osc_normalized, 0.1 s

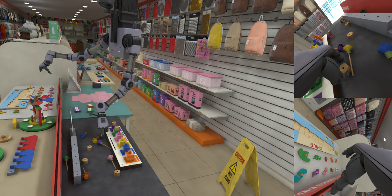R 541 -698 328, -35 -46 -82, 62 -77 16, 96, tips 15 -12 123, 26 105 124, 5 106 125, -16 106 122, -40 102 103. L 386 365 19, 0 0 -100, -27 -96 0, 25, tips 15 -27 124, 22 -68 125, 5 -66 124, -11 -40 63, -27 -37 57. Base. Camera 960 1614 745, -60 -75 -28, -79 60 8

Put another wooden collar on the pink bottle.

[0.000, 0.000, 0.000, 0.000, 0.000, 0.000, -1.00, 0.000, 0.000, 0.000, 0.000, 0.000, 0.000, 0.000, 0.000, 0.000, 0.000, 0.000, 0.000, 0.000, 0.000, 0.000, 0.000, 0.000, 0.000, 0.000, 0.000, 0.000, 0.79, 0.000, 0.000, 0.000, 0.000, 0.000, 0.000, 0.000, 0.007, 0.000, 0.000, 0.000, 0.000, 0.000, 0.000, -0.010, 0.000, 0.000, 0.000]
